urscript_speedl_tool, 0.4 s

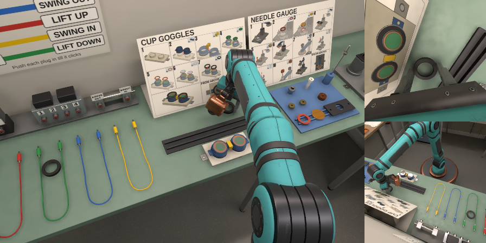R 210 802 683, 0 100 0, 85 0 -53, 58. Camera 821, 3 80 60, 100 -3 0

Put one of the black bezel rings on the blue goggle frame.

speedl(in_tool([-0.032, 0.025, -0.102, 0.00, -0.01, -0.13]), a=5)
rq_move(145)
